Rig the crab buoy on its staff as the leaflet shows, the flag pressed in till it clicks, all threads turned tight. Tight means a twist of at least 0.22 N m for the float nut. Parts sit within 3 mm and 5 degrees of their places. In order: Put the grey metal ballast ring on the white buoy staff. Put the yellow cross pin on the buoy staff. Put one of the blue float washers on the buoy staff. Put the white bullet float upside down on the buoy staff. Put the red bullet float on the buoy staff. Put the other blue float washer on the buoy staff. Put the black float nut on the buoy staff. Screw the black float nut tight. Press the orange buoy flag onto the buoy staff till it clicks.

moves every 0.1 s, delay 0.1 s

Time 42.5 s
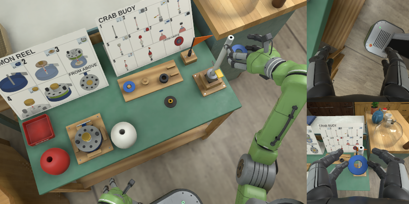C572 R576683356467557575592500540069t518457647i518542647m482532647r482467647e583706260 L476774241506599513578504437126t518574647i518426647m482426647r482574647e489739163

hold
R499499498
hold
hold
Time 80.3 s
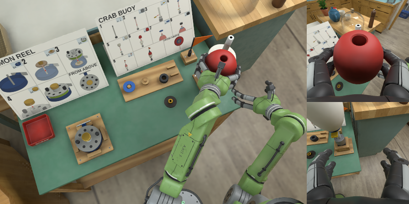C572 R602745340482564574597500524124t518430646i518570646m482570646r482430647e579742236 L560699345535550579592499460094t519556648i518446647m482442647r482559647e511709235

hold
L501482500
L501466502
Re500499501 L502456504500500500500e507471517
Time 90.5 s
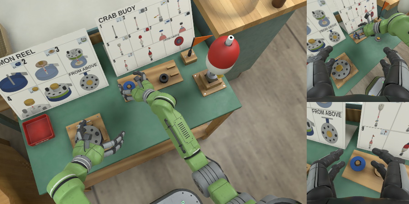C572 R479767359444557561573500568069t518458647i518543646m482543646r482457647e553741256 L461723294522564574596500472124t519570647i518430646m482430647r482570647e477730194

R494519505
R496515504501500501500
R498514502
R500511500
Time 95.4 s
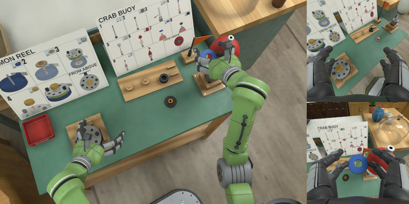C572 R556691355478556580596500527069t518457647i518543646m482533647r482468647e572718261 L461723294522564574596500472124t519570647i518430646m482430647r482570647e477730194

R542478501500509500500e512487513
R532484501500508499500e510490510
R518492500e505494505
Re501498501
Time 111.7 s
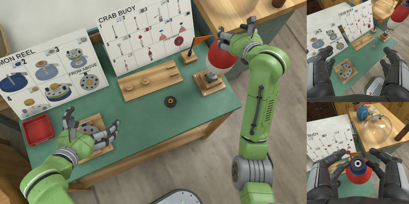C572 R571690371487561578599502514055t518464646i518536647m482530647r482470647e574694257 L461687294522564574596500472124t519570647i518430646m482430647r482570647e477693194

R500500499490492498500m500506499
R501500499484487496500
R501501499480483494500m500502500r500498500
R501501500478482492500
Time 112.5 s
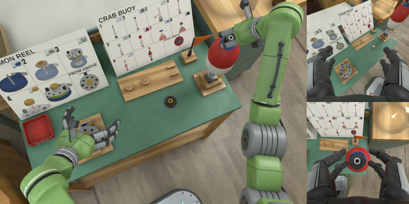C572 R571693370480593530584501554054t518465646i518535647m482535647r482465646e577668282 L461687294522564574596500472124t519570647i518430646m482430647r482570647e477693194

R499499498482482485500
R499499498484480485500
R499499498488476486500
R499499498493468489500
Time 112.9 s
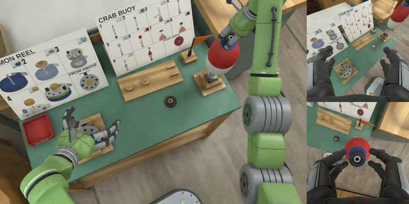C572 R571693369495600504565500576054t518465646i518535647m482535647r482465646e573654293 L461687294522564574596500472124t519570647i518430646m482430647r482570647e477693193

R500499498497457494500e495493506
R500499497500449498500
R500499497501445500500e499500501
R500500497500443500500e500499501 Le498502503
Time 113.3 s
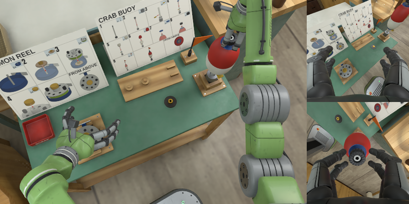C572 R571693369500600500513500599054t518465646i518535647m482535647r482465646e572653294 L461687294522564574596500472124t519570647i518430646m482430647r482570647e477692193

R500498499500442500500
R499500499500442500500e500501503
R499499499500442501500e500498502
R500499498500442500500e499497501
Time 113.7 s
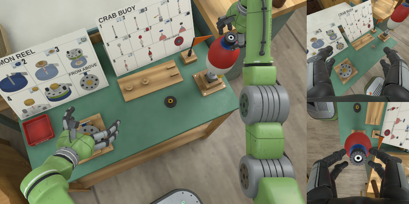C572 R571693369500600500428500570054t518465646i518535647m482535647r482465646e572652295 L461687294522564574596500472124t519570647i518430646m482430647r482570647e477693193

R500499498500442500500e500499502
R499498498500442500500e499500502
R499499498500442500500e499500502
R499499498501442501500e500500501
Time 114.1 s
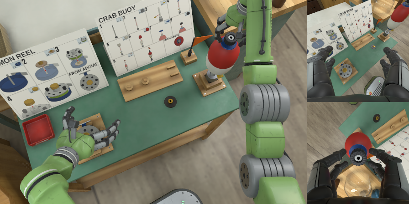C572 R571693369500600499400500505054t518465646i518535647m482535647r482465646e572652295 L461687294522564574596500472124t519570647i518430646m482430647r482570647e477693193

R500499498500442501500e500499501
R500499498500445500500e499501502
R500499498501449500500e499500502
R499499498501458500500e499498499 Le499501501
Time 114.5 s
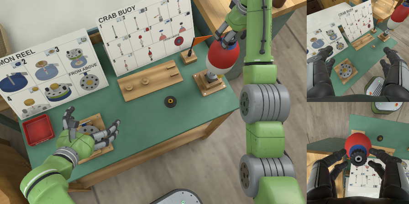C572 R571693369500600499433499426054t518465646i518535647m482535647r482465646e572653295 L461687294522564574596500472124t519570647i518430646m482430647r482570647e477693193

R500498498500470500500
R500499497500482500500
R500498498
hold
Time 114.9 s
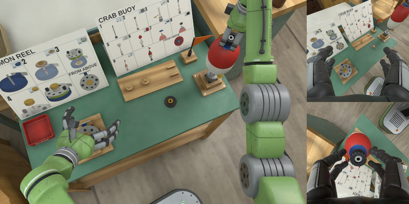C572 R571693369500600499458499409054t518465646i518535647m482535647r482465646e572652295 L461687294522564574596500472124t519570647i518430646m482430647r482570647e477693193

hold
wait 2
R499499497
hold
hold
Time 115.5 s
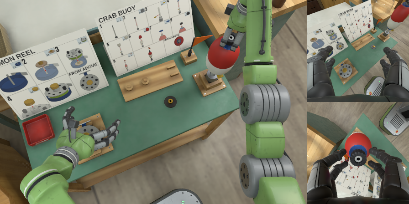C572 R571693369500600499458499409054t518465646i518535647m482535647r482465646e572652295 L461687294522564574596500472124t519570647i518430646m482430647r482570647e477693193

hold
R499498498501501499500t500505500i500494500m500494500r500505500
R499499499501502499500t500511500i500489500m500489500r500511500
R499499499501503500500t500512500i500488500m500488500r500512500
R499499498500506500500t500511500i500488500m500488500r500512500
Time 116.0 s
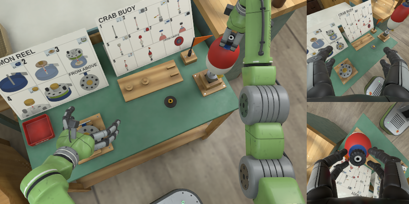C572 R571693369501600500456500410040t518472646i518528647m482528647r482472646e571653295 L461687294522564574596500472124t519570647i518430646m482430647r482570647e477693193

R500499498500517500500t500502500i500498500m500498500r500502500
R500498498500530500500t500506498i500490497m500490497r500510497
R500498498500545500500t500514495i500479492m500479492r500521492
R500499498500555500500t500522491i500468485m500468485r500531486e499493500
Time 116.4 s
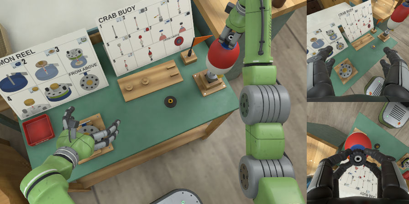C572 R571693369500600500431500428024t518480646i518520646m482520646r482480646e571650294 L461687294522564574596500472124t519570647i518430646m482430647r482570647e477693193

R499499498500560500500t500521491r500529486e499498501
R499498498500562500500e499500502
R500498498500562499500t499518492e499500502
R500498498500561500500e500499503
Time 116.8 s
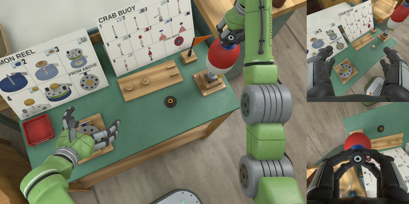C572 R571693369500600500400500504018t519483645i518517645m482517645r482482645e571650294 L461687294522564574596500472124t519570647i518430646m482430647r482570647e477693194

R500498498500561500500e500498503
R500498498500562500500e500499502
R500498498500562500500e500499502
R500498498500561500500e500499501
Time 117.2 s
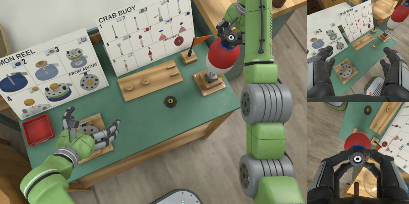C572 R571693369500600499448500586018t519483645i518517645m482517645r482482645e572649294 L461687294522564574596500472124t519570647i518430646m482430647r482570647e477693194

R500498498500561500500e500500501
R499498497500562500500e500500502
R499498497500562500500e499500502
R500498498500561500500e499499501
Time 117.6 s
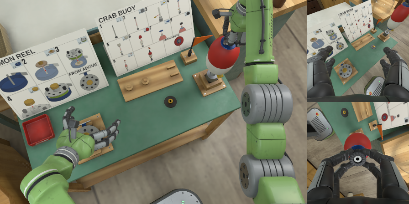C572 R571694369499600499522501598018t519483645i518517645m482517645r482482645e572650294 L461687294522564574596500472124t519570647i518430646m482430647r482570647e477693194

R500498498500561500500e500499501
R499498497500562500500e499500502
R499498498500562499500e499500501
R499498498500560499500e499499502
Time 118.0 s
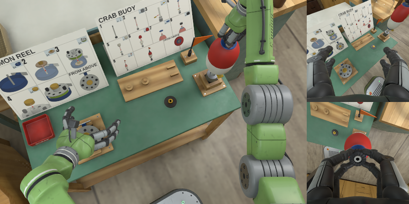C572 R571694369500600500593500536018t519483645i518517645m482517645r482482645e572650294 L461687294522564574596500472124t519570647i518430646m482430647r482570647e477693193

R499498498500552500500
R499498498500540500500e500497499
R500498498500523500500
hold
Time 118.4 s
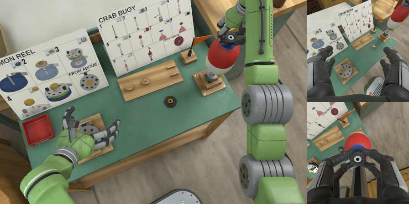C572 R571694369500600500598500479018t519483645i518517645m482517645r482482645e572649293 L461687294522564574596500472124t519570647i518430646m482430647r482570647e477694194

hold
R500498498500500500500
Rt499514494i501478491m501479491r501522490
R499498497500499500500t500505499i500492498m500492498r500508498
R499498497500497500500t500499500i500501500m500501500r500499500
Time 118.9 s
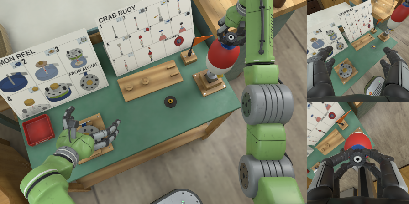C572 R571694369500600500598500479019t519483645i518518645m482517646r482482645e572649293 L461687294522564574596500472124t519570647i518430646m482430647r482570647e477693194

R499498498500496500500t500499500i500501500m500501500r500499500
R500499498500494500500t500498499i500501499m500501499r500499499
R500499498500484500500t500498500i500501500m500502500r500499500
R500499498501470500500t499494500i500506500m500506500r500495500e500510503 Le499499501
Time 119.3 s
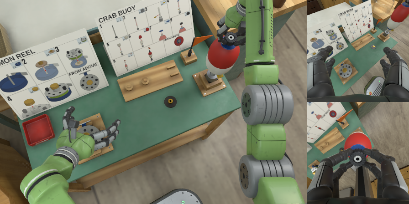C572 R571694369500600500600500490024t520480645i518520646m482520646r482479646e572649294 L461687294522564574596500472124t519570647i518430646m482430647r482570647e477693194

R499499498501456500500t499492501i500508501m500509501r500493501
R500499498500446500500t499492501m500508501r500493501
R500498499500441500500t500496501m500504501r500496501e500500503
R500499498500440500500m500501500
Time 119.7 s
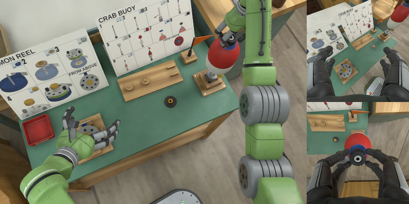C572 R571693369500600500575500566040t519471646i518528646m482528647r482472647e572652295 L461687294522564574596500472124t519570647i518430646m482430647r482570647e477693193

R499500498500440500500e499500502
R499500498500440500500
R499498498500440500500e500498502 Le499500501
R500499498500440500500
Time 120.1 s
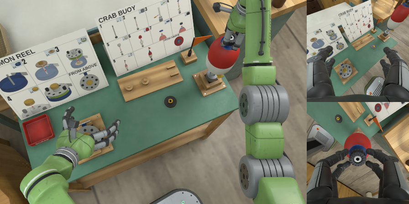C572 R571694369500600500510500600040t519472647i518528646m482528646r482472647e571653295 L461687294522564574596500472124t519570647i518430646m482430647r482570647e477693193

R500499498500440500500e500497501 Le499501501
R500499498500440500500
R499498498500440500500e499497501 Le499501502
R499499498500440500500
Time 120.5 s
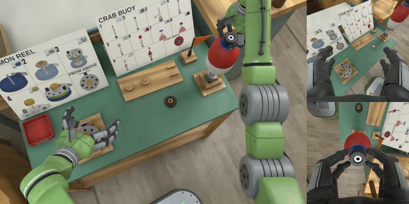C572 R571694369500600500424500565040t519472647i518528646m482528646r482472647e571653295 L461687294522564574596500472124t519570647i518430646m482430647r482570647e477693193

R499498498500441500500
R500499498500440500500
R500499498500440500500
R500499498500440500500
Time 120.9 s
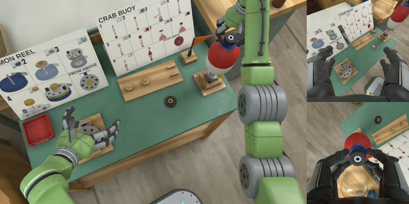C572 R571694369501600500401501485040t519472647i518528646m482528646r482472647e571656296 L461687294522564574596500472124t519570647i518430646m482430647r482570647e477693194

R500499498500440500500
R500499498500441500500
R500499498500440500500
R499498498500440500500
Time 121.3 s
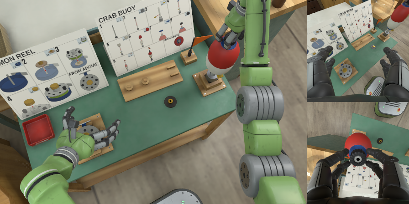C572 R571694369501600500446500416040t519472647i518528646m482528646r482472647e571659297 L461687294522564574596500472124t519570647i518430646m482430647r482570647e477693194

R499498498501440500500
R499499498501440500500
R500499498500441500500
R500499498500442500500
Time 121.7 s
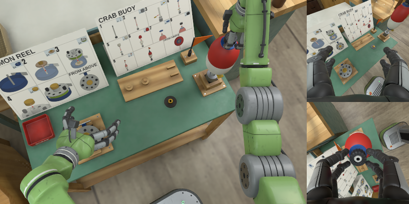C572 R571694369500600500527500404040t519472647i518528646m482528646r482472647e571659297 L461687294522564574596500472124t519570647i518430646m482430647r482570647e477693194

R500499498500449500500
R500499497500460500500
R500498497500477500500
hold
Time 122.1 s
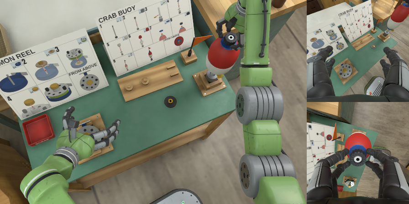C572 R571694369500600500568500427040t519472647i518528646m482528646r482472647e571659296 L461687294522564574596500472124t519570647i518430646m482430647r482570647e477693194

R499499498
hold
hold
R500498498500502500500t499503500i500498500m500498500r500503500
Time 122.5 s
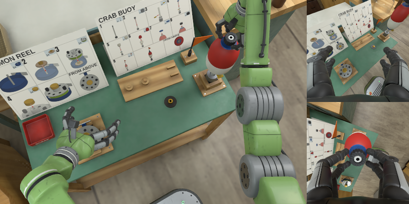C572 R571694369500600500568500427040t519472647i518528646m482528646r482472647e571659296 L461687294522564574596500472124t519570647i518430646m482430647r482570647e477693194

R500498498500503500500t499508500i500492500m500492500r500509500
R500498498500503500500t500512500i500488500m500488500r500512500e500496499 Le499501501
R500499498500506500500t500506499i500491498m500491498r500509498e500494499 Le499502502
R499499498500517500500t500501500i500499500m500499500r500501500
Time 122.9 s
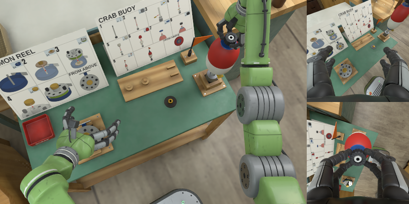C572 R571693369500600500564500423023t518481647i518520647m482520647r482480647e571657296 L461687294522564574596500472124t519570647i518430646m482430647r482570647e477694194

R499499498500530500500t500506498i500492498m500492498r500510497
R499499498500545500500t500516495i500480493m500480493r500522492
R500499498500555500500t500523490i500469485m500468485r500532484
R500499498500560500500t500522490i500469484m500469484r500532484
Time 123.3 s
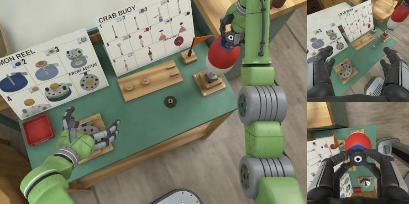C572 R571694369500600500512500401019t519483646i518518646m482518646r482483646e571654295 L461687294522564574596500472124t519570647i518430646m482430647r482570647e477694194

R500499498500561499500
R500498498500561499500i500470485m500470485r500530485
R499498498500561500500e499492499
R499498498500561500500e499498501
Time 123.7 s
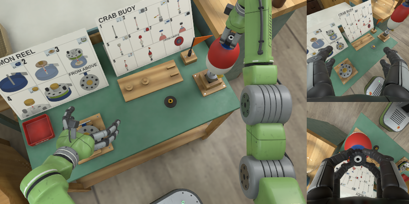C572 R571694369500600500424500435018t519484646i518517646m482517646r482483646e571649294 L461687294522564574596500472124t519570647i518430646m482430647r482570647e477694194

R500498498500561500500e499500502
R500498498500561500500e499500502
R500498498500561500500e500499503
R499498498500561500500e499498503
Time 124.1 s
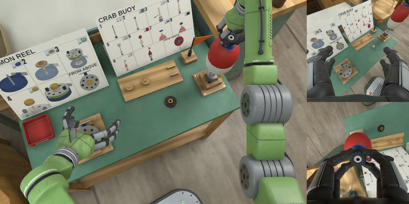C572 R571694369500600500400500505018t519484646i518518646m482517646r482483646e571650294 L461687294522564574596500472124t519570647i518430646m482430647r482570647e477694194

R499498498500561500500e499498503
R499498498500561500500e499499502
R500498498500561500500e500499502
R500498498500561500500e500499502
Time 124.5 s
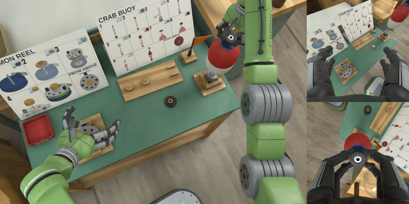C572 R571694369500600500439500579018t519484646i518517646m482517646r482483646e571649294 L461687294522564574596500472124t519570647i518430646m482430647r482570647e477694194

R500498497500561500500e500499501
R499498497500561500500e500499502
R499498498500561500500e500500501
R500498498500561500500e500500502
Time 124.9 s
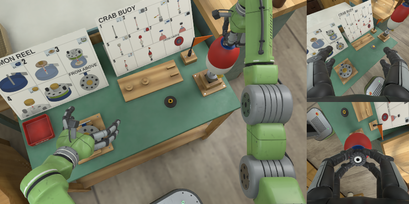C572 R571694369500600500521501598018t520484646i518517646m482517646r482483646e572650294 L461687294522564574596500472124t519570647i518430646m482430647r482570647e477694194

R500498498500561500500e500500501
R499498498500561500500e499499501
R499498498500561500500e499499501
R499498497500561500500e499500501
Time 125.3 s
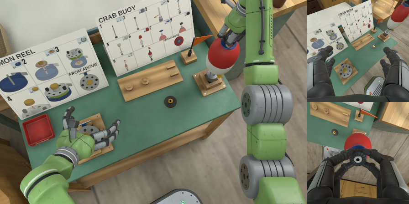C572 R571694369499600500593501538018t520484646i518517646m482517646r482483646e572650294 L461687294522564574596500472124t519570647i518430646m482430647r482570647e477694194

R500498497500560499500
R500498498500552499500e499495499
R500498498500540500500t498520490i501470485m501471485r501530485e499500501 Le500498501
R500498498500523500500i501470485m501471485r501530485
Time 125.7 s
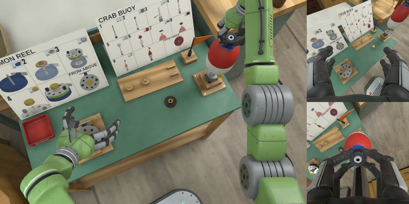C572 R571694369500600500597500476018t519483646i518517646m482517646r482483646e572649293 L461687294522564574596500472124t519570647i518430646m482430647r482570647e477694194

R500498498500509500500i501470485m501471485r501530485
Ri501470485m501471485r501530485
Ri501470485m501471485r501530485
Ri501470485m501471485r502530485
Ri502470485m502471485r502530485
Ri502470485m502471485r502530485
